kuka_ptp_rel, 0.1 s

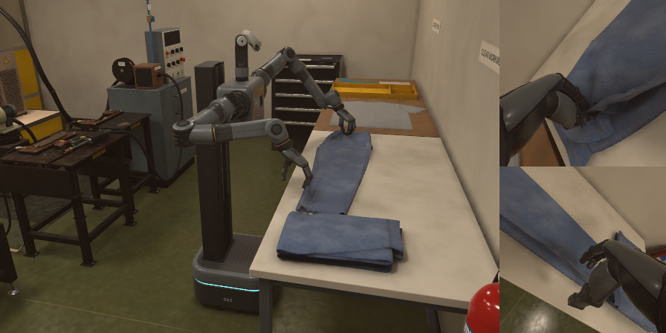R joints -48 70 42 137 69 -68 22, 377 -448 920, -14 -3 -99, 99 -2 -14, 68, tips 17 5 124, 27 89 125, 6 89 125, -16 89 121. L joints -57 134 8 97 31 20 75, 532 435 845, 0 0 -100, -90 44 0, 4, tips 17 -37 124, 24 -58 125, 6 -57 124, -14 -58 121. Torso joints 591. Base. Camera 600 -1950 1590, -24 90 -37, 97 25 -2

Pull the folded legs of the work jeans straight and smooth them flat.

R: GRIP(67.2)
L: PTP_REL {A1 1.13, A2 -0.87, A3 -1.20, A4 0.49, A5 -0.76, A6 0.10, A7 -0.08}
L: GRIP(6.6)
